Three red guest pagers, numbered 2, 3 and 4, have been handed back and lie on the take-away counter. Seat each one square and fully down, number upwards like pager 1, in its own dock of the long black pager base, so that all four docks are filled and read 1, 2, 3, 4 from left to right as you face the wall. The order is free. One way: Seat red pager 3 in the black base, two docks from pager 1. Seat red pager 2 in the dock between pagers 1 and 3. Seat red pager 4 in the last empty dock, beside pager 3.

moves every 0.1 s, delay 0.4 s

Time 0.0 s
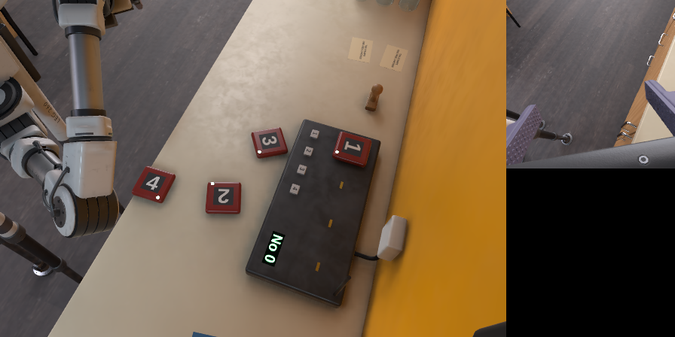C559 R424638430486570570595490529110e430652317

hold
R503502500500502500500
R509505499500505500500
R520511498500510501500
R531518496501515501500
R541525494501521501500
R548529492501525502500
R552530490501526502500
R553531488502526501500
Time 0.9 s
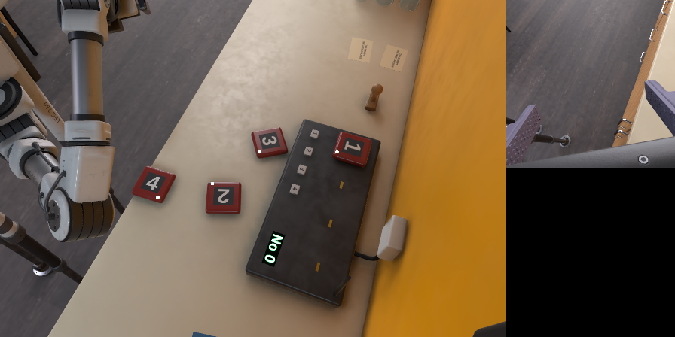C559 R429641429492570571598491519110e429652315

R552532486502527501500
R550532484502527501500
R550532482502526500500
R550533481501526500500
R549533479502527500500e493488500
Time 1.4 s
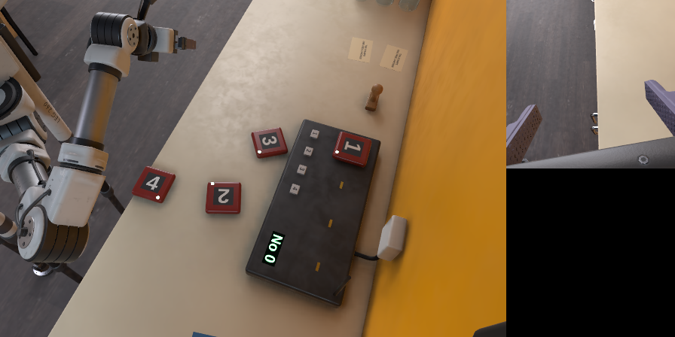C559 R455657424522568570597494475110e419654305

R547534478502527500500
R546535477502526500500
R545535476502526500500
R543537475502526500500
R541539474502526500500
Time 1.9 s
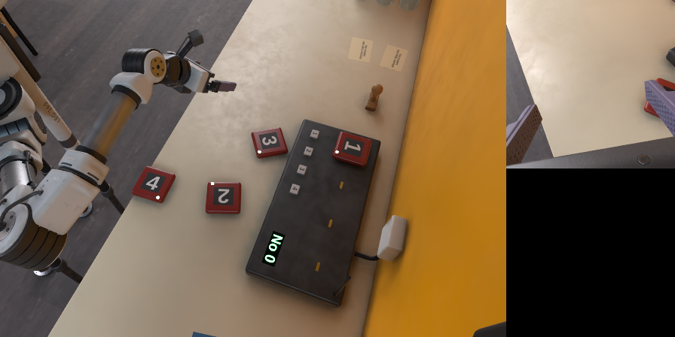C559 R481674414552567554574496433110e412649302

R535537476502523499500
R528534480501519499500
R519527486500513500500
R510520493500507500500
R504511497
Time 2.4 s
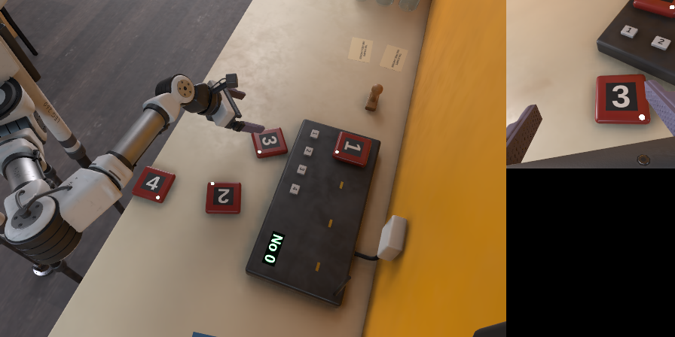C559 R503694401571565528537500407110e417650306

R501504499500501500500
hold
hold
R503503501
R506508502
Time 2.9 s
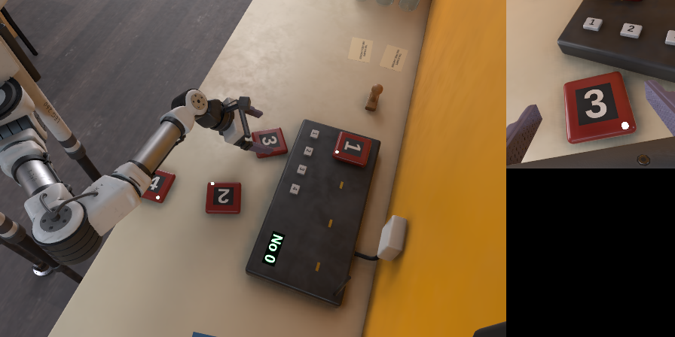C559 R510705396575565517522500402110e423658308

R511514503
R513519503
R510520502
R504518501
R501512499e501505500
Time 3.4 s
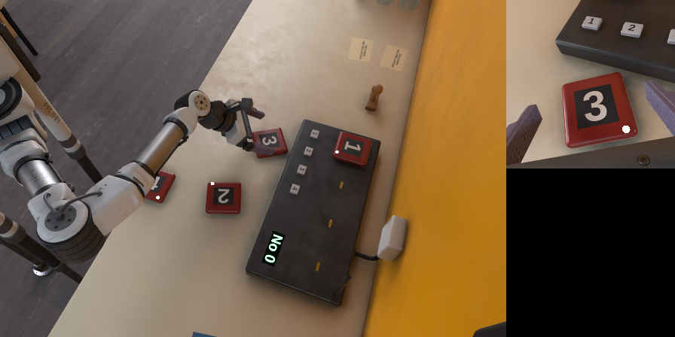C559 R512707397574565516521500402110e424659308

R500508500500499500462
R500504500
R500502500500500500500
R500501500
hold
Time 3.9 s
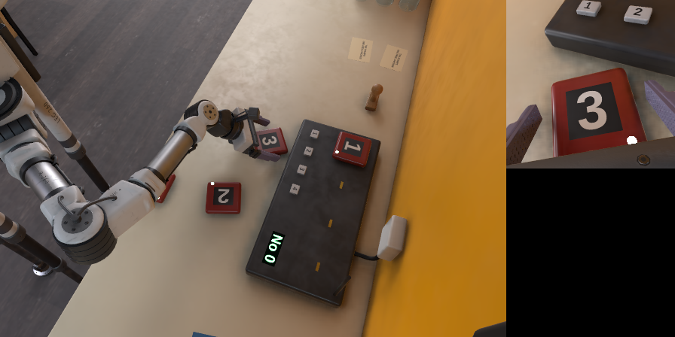C559 R515715397574565516522500402110e427665310

hold
hold
hold
hold
R500493500
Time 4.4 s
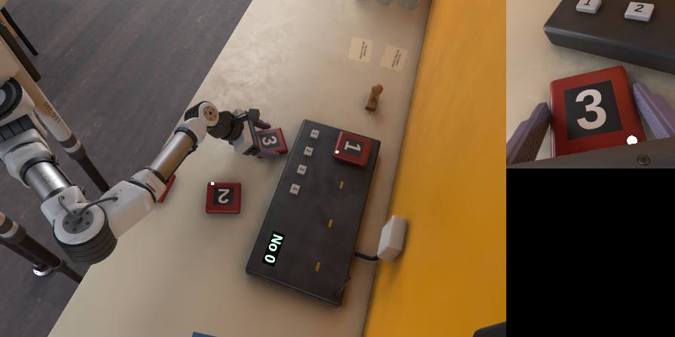C559 R515716397574565517522500402087e427665310

R499485498
R496475487500503500500
R493469474500507500500
R496471457500512500500e476481485
R502477445500516500500e475484485
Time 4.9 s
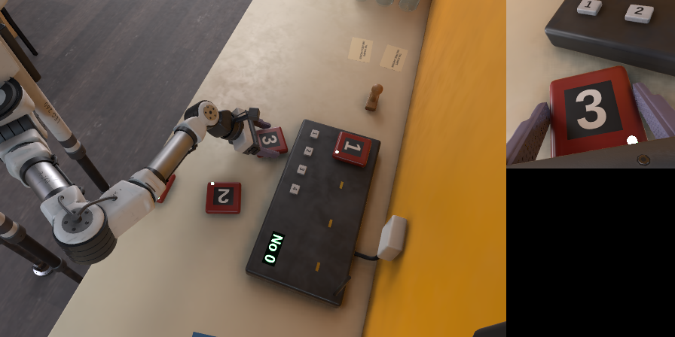C559 R515715397574565517522500402087e427665310

R512483438500517500500e478488488
R520487438500517500500e485492492
R528490441500516500500e494496497
R534493444500515500500e503500502
R539497448499514500500e510502506
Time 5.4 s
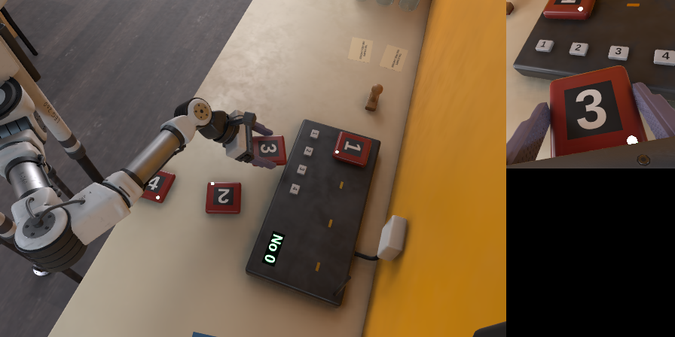C559 R515701378576565503503500400087e418656304

R541499452499513499500e515504509
R539502461500511499500
R533505469500508500500
R523507481500505500500
R514508491
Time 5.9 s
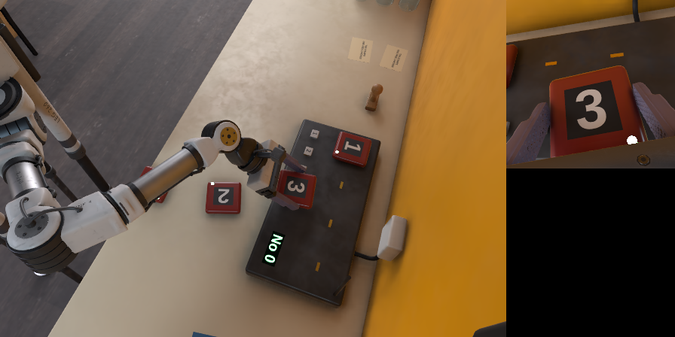C559 R532697348574565482476500403087e416655303

R506505497499501499500
R502502500
hold
hold
R505502498
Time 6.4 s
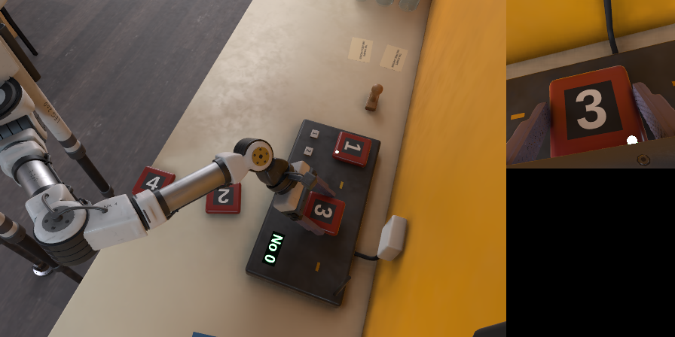C559 R544700336572565474466500406087e423658308

R511506495
R513512494500499500500
R511515495
R506513497
R502509500
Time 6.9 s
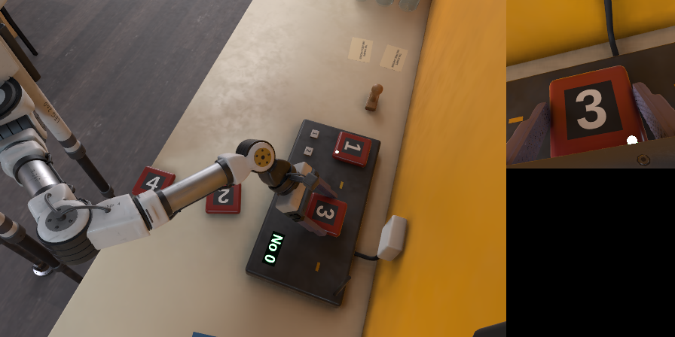C559 R546701335572564473465500406087e424659308

R500505500
R500503500500500500510
hold
hold
hold
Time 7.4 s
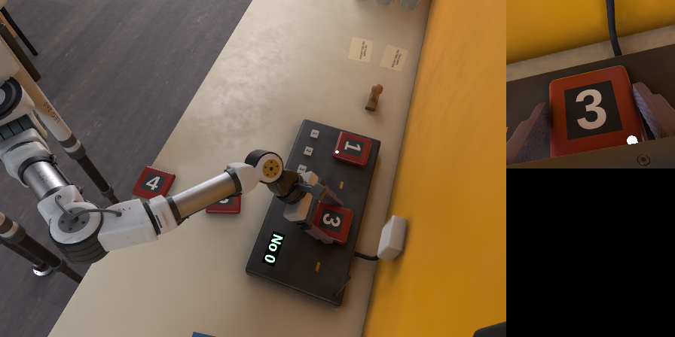C559 R550707334572564474466500406087e426663309

hold
hold
hold
hold
R498493501
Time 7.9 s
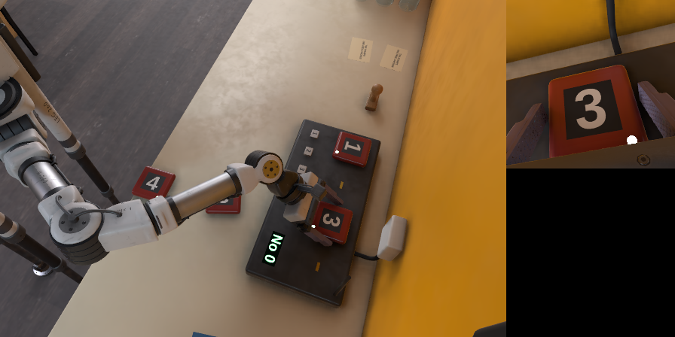C559 R550708333572564474466500406097e427664309

R494485502500501500500
R483475506501505500500
R471472510501511500500e493475500
R458479515500520501500
R449489518500528501513
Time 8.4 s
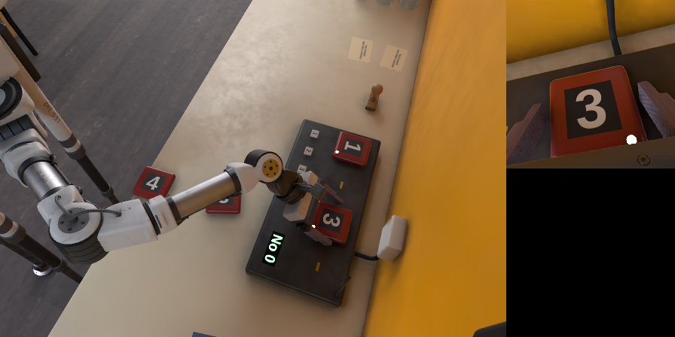C559 R549706334572564474466500406097e426663309

R444496520500532501500
R443500520500533501500
R442503521501533501500
R442505522501533501500e517489523
R443508522500533501500e516479528
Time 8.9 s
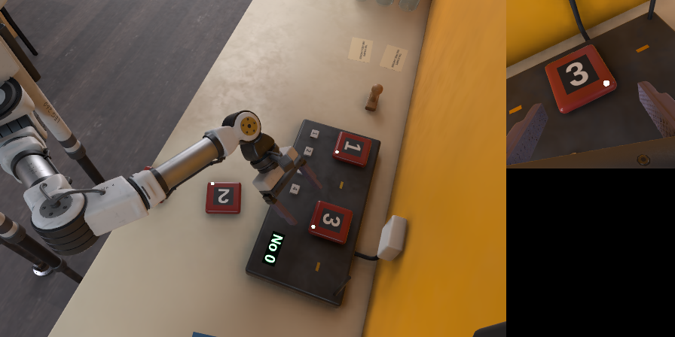C559 R530696340560565453438500422097e424653310

R444509522500533501500e515480528
R449512520501530501500e512486523
R457514517501525501500e509488520
R471514512500517501500e506492514
R484512507500509501500e505499508
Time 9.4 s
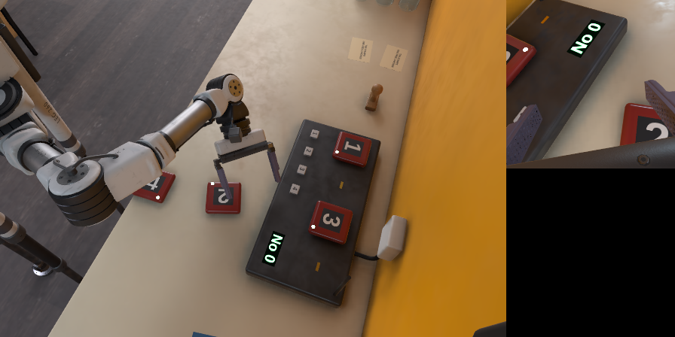C559 R500698351524565428405501469110e431646321

R494508502e503502503
hold
hold
hold
R500505494
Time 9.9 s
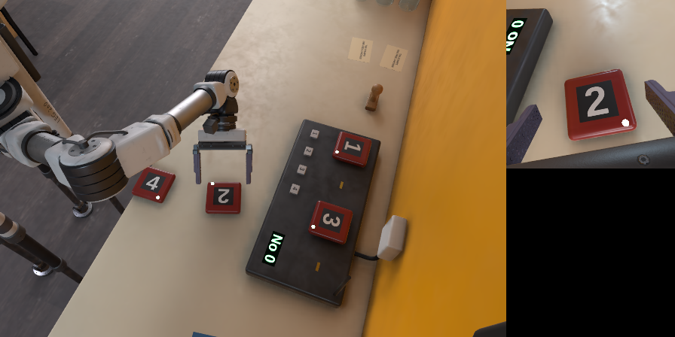C559 R484704357500566425400501500110e436641329

R500511488
R500519486
R500523487
R500520492
R500513497500500500462
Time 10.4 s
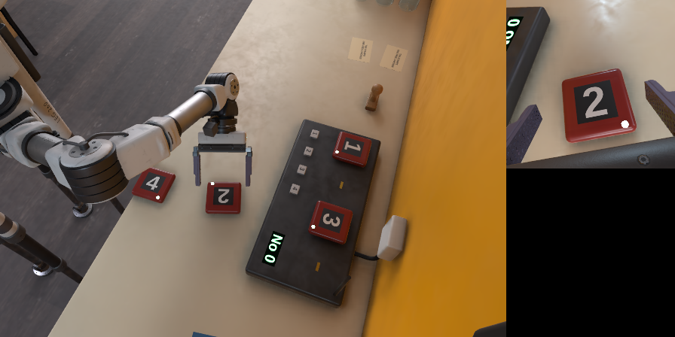C559 R484706356500566425400500500110e436641329

R500507500
R500503500
R500501500
hold
hold
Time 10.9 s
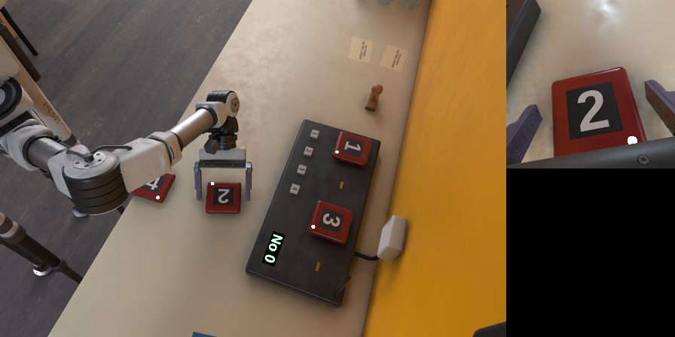C559 R484715352500566425400500500110e435645326

hold
hold
R500493500
R502485500500499500500
R514475501500493500500
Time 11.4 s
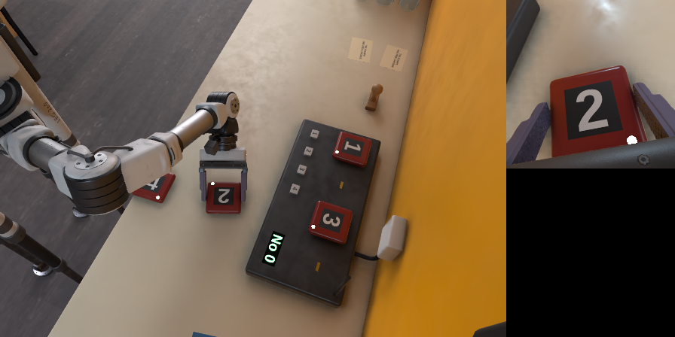C559 R484715352500566425400500500087e436646326

R529470503500486500500
R545473505500478500500
R556480506500472499500
R562485507500469499500
R563487508500469499500e502511495
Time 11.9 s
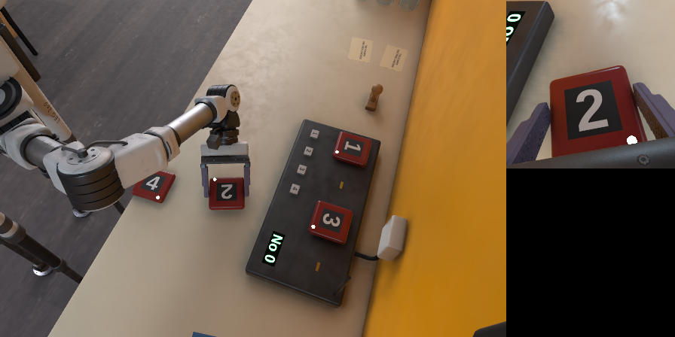C559 R488708352505566425400500494087e434643326

R563489509500469499500e504525489
R562493508500468499500e504528488
R562495509499468499500e504521493
R560497510500469499500e504517496
R553501509500472499500e505515499
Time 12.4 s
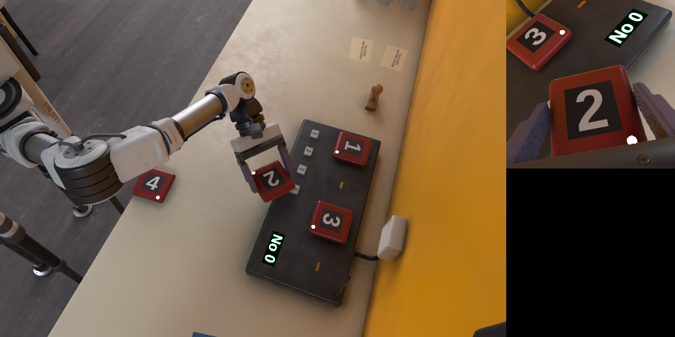C559 R517699356540566437416500446087e434640328

R544505507500477499500
R529507506500484499500
R516509504501491499500
R506507502501496499500
R502503500
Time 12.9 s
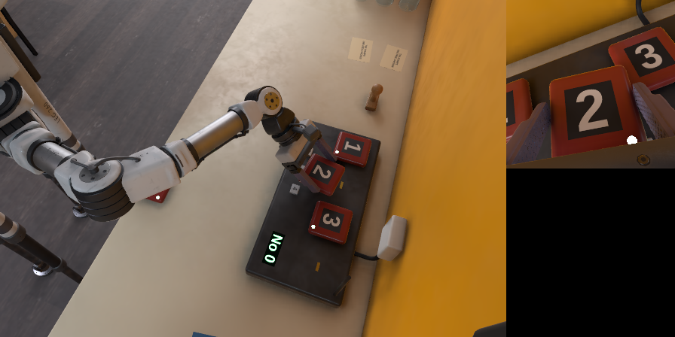C559 R547697360566566465454499411087e437651325

hold
hold
R506503498
R511506496
R514512495
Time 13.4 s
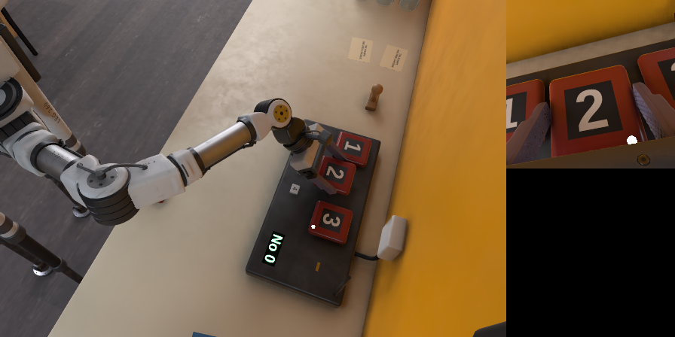C559 R554700361571566474465500406087e438655325

R513515496
R508514498
R502509499
R500505500
R500503500500500500510
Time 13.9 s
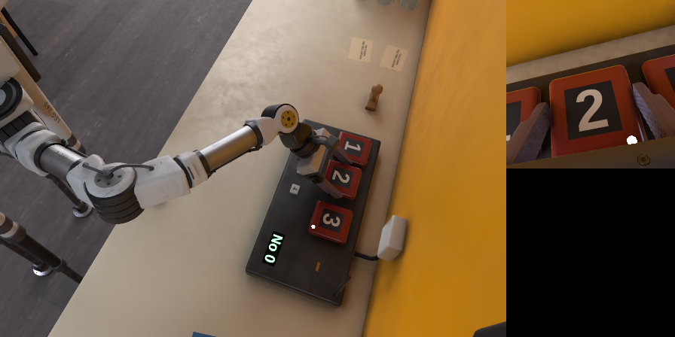C559 R558703360570566474465500406087e440658327

hold
hold
hold
hold
hold
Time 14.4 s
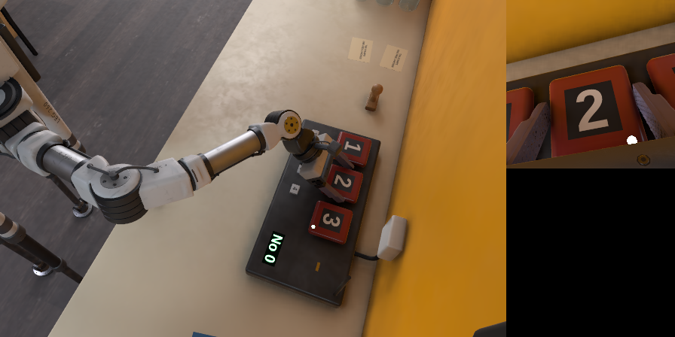C559 R560707359570566474465500406089e441660328

hold
R498494501
R494486502500499500500
R484477503500496500500
R473474503500493500500
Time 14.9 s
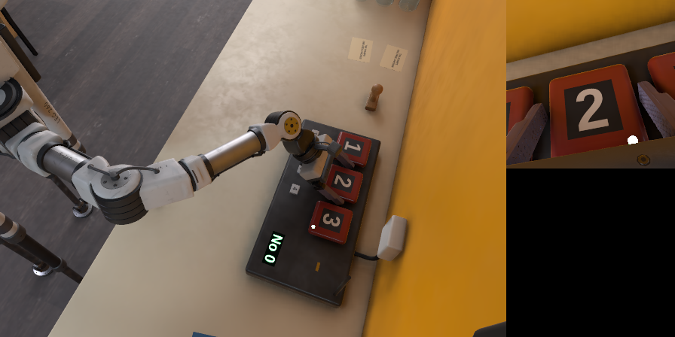C559 R560707359571566474465500406097e441661328

R458479502500486500500
R447487502500480501513
R441494501500477501500e446489454
R440496501500476501500e444491459
R439498501500476501500
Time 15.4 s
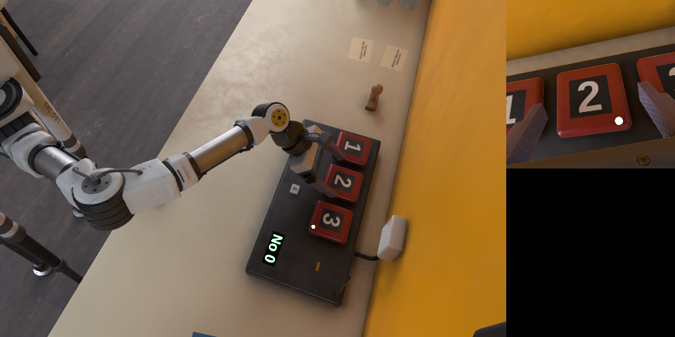C559 R551698361572566479472500404097e437655323

R439499501500475501500
R438501501500475501500
R438502500500475501500
R438502500500475500500
R438502500500475500500
